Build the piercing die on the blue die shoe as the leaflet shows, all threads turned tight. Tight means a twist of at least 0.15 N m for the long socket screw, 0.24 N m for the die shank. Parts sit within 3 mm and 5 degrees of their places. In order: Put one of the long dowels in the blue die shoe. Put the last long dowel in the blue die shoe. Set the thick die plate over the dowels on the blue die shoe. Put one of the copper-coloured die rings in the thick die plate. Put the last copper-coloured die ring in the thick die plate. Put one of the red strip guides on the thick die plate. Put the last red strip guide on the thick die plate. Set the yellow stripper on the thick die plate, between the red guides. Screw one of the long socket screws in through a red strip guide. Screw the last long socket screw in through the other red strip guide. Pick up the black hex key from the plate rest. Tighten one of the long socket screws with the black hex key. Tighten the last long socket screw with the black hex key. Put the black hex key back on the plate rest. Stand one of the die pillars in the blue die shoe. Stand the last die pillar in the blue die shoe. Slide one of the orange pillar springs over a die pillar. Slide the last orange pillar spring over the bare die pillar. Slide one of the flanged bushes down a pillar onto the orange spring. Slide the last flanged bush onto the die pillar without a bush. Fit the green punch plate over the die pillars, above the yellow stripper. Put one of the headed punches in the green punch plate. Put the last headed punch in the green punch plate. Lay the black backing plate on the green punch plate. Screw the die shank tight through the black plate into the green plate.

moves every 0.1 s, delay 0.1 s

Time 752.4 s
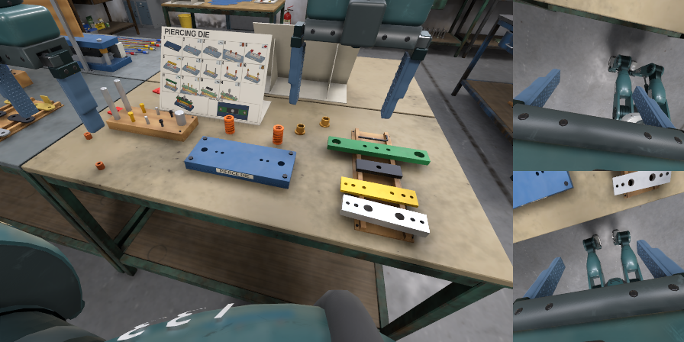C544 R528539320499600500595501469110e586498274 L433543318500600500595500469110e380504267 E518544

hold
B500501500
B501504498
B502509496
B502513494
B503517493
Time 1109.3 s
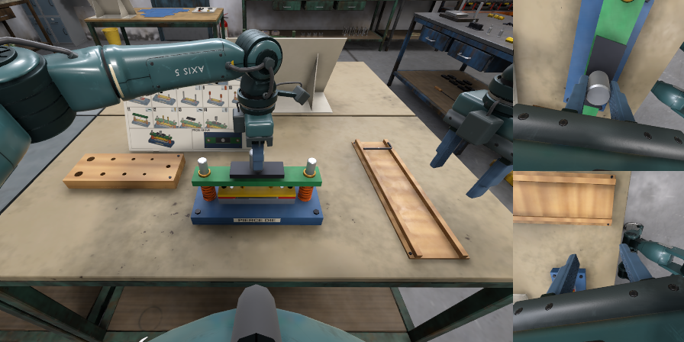C543 R583569318499600500525500403062e630533262 L501583345501600501489501401031e434529309 E500543

L500500500500557500500
L500500500500558500500
L500500500500558500500
L500500500500557500500
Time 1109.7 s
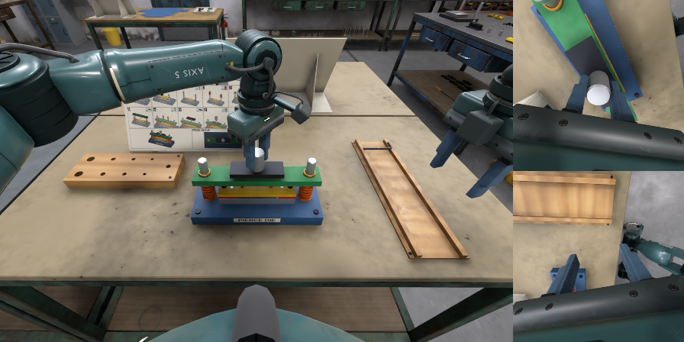C543 R583569318499600500525500403062e630533262 L501583345501600500420501440031e434531309 E500543

L500500500500558500500
L500500500501557500500
L500500500501557500500
L501500500501557500500
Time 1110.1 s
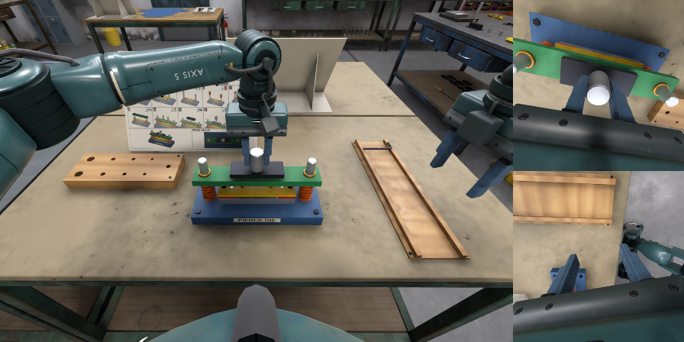C543 R583569318499600500525500403062e630533262 L501583345501600500402501519031e434532309 E500543

L501500500501557500500
L501500500501557500500
L501500500501557500500
L501500500501558500500
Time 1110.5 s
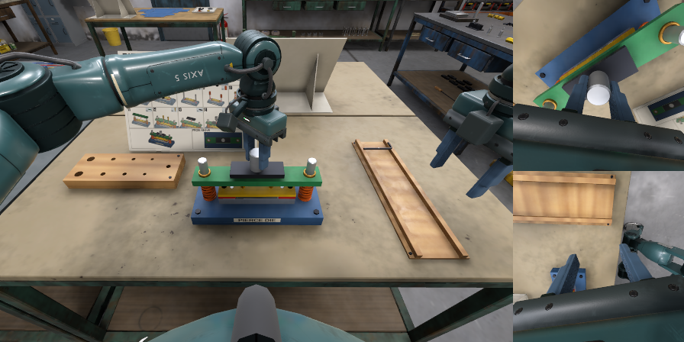C543 R583569318499600500525500403062e630533262 L501583345501600500456500590031e434533310 E500543

L501500500501558500500
L501500500501557500500
L501500500501557500500
L501500500501557500500
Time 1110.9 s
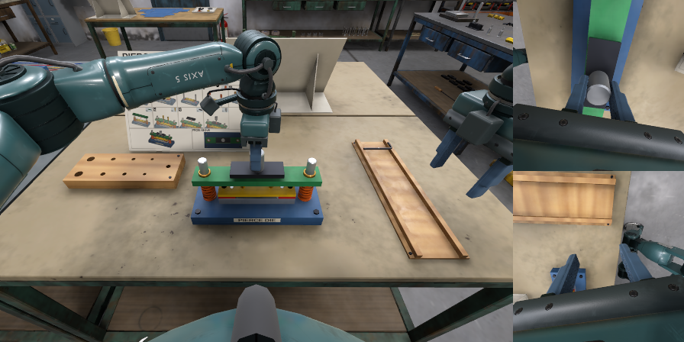C543 R583569318499600500525500403062e630533262 L500583345501600500527500596031e434534310 E500543

L501500500501558500500
L501500499500558500500
L501500499500557500500
L501500499500558499500
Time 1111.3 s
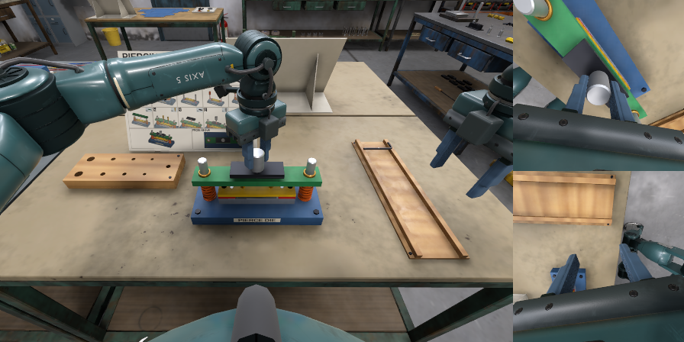C543 R583569318499600500525500403062e630533262 L501583345501600500588499547031e434534310 E500543

L501500499500559499500
L500500500501560500500
L500500500501557500500
L500500500500537500500
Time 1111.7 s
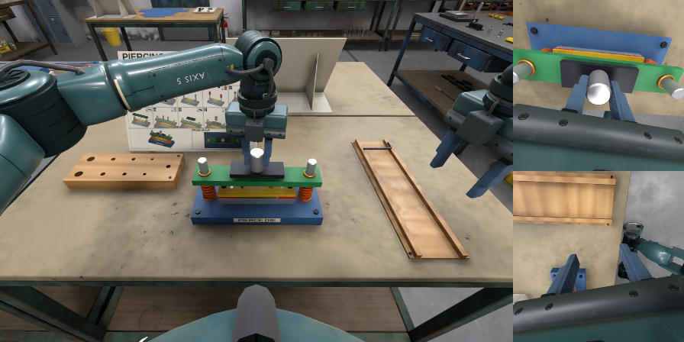C543 R583569318499600500525500403062e630533262 L501583345501600501595499469031e434535310 E500543

L501500500500517500500
hold
hold
L500500500500502500518
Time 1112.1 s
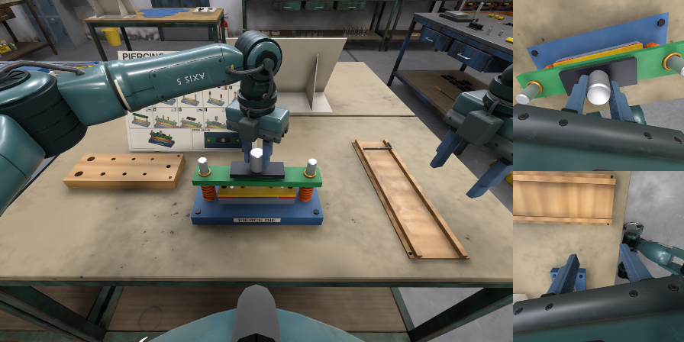C543 R583569318499600500525500403062e630533262 L501583345501600501590499457031e434535310 E500543

hold
hold
L500500500
hold
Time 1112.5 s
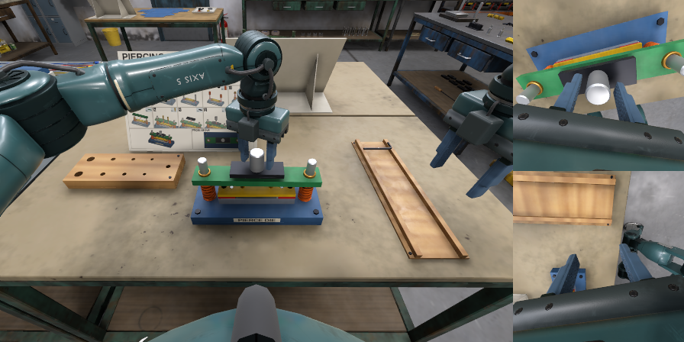C543 R583569318499600500525500403062e630533262 L501583345501600501590499456050e434535310 E500543

hold
L500488500
L499476500
L496468499500497500500
L490468497500493500500
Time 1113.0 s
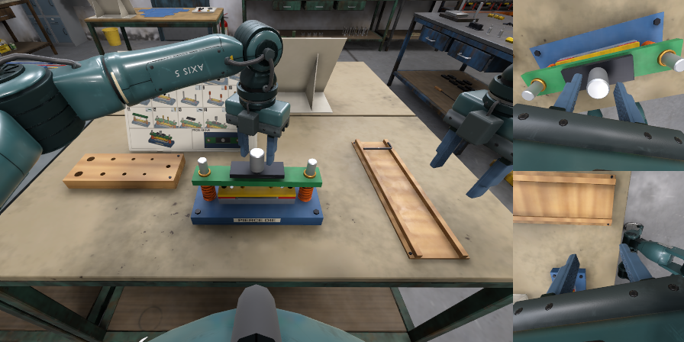C543 R583569318499600500525500403062e630533262 L500575345501600501590499457050e434531309 E500543

L474475492500484500500
L459484487500475500500
L449493484499470500500
L446498483499467500500
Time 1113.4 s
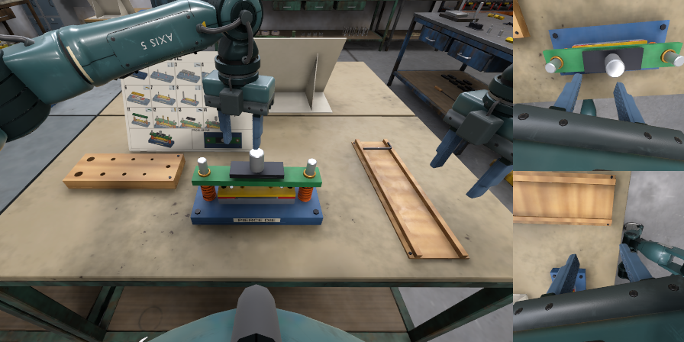C543 R583569318499600500525500403062e630533262 L488568341501600501598499481050e420528306 E500543

L446501482499466500500
L446501482499467500500e452499475
L445501482499467501500
L444501482499466501500
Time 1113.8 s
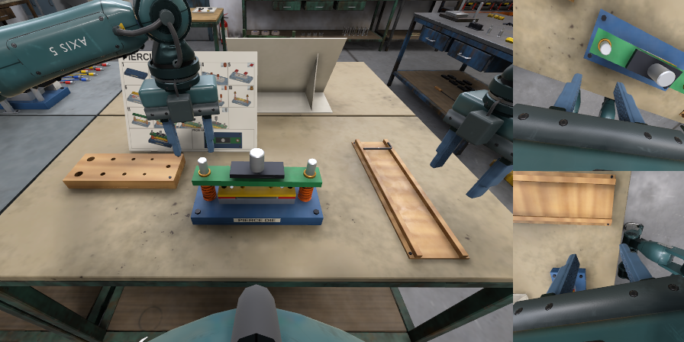C543 R583569318499600500525500403062e630533262 L466568333501600501596498529050e399528295 E500543

L445502483499466501500
L446501483500467500500
L446501482500467500500
L446501482499467501500
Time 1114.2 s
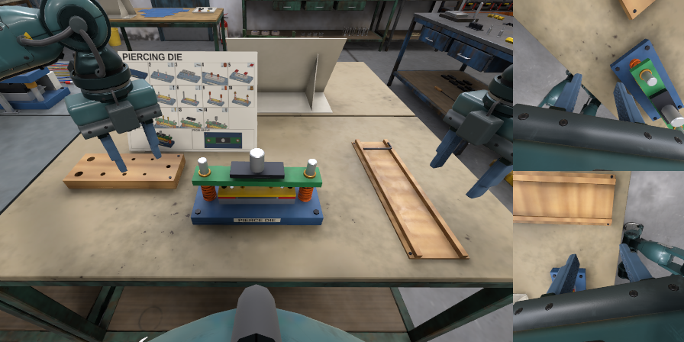C543 R583569318499600500525500403062e630533262 L442568326501600501571499571050e382531279 E500543

L449501484499469501500
L454501486500472501500
L465501489500479501500
L477500492499486501500
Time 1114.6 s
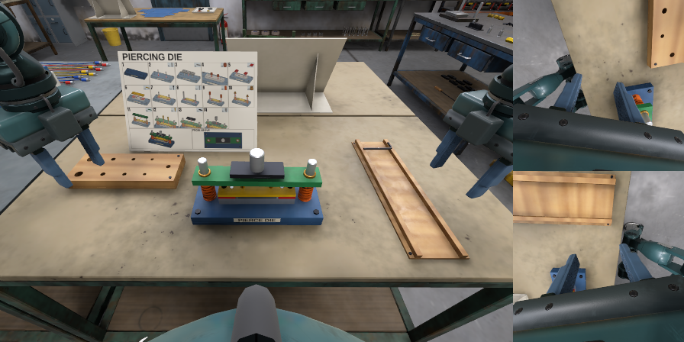C543 R583569318499600500525500403062e630533262 L422569319500600501534499594050e373533265 E500543

L489500496499493500500
L496500499500498500500
hold
hold
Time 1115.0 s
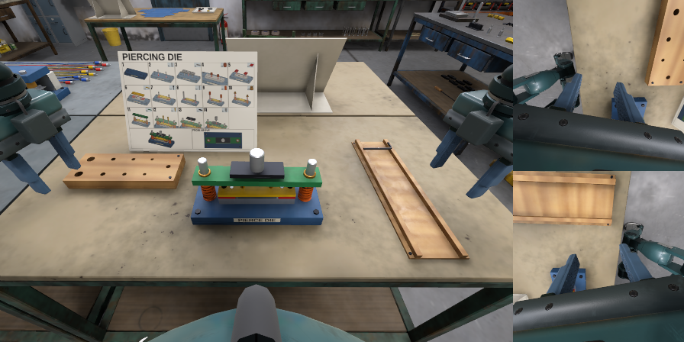C543 R583569318499600500525500403062e630533262 L418569318500600500526500597050e372534262 E500543

hold
hold
hold
hold
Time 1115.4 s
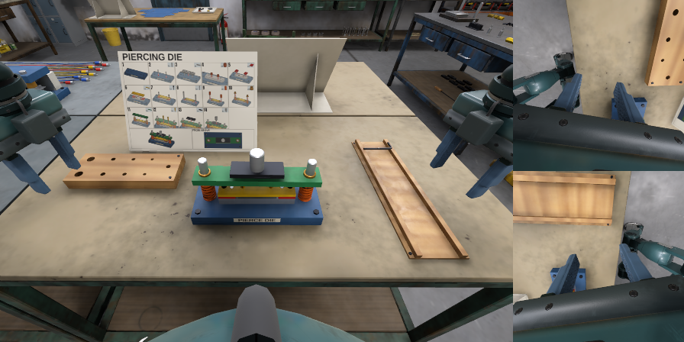C543 R583569318499600500525500403062e630533262 L418569318500600500526500597050e372534262 E500543

hold
hold
hold
hold
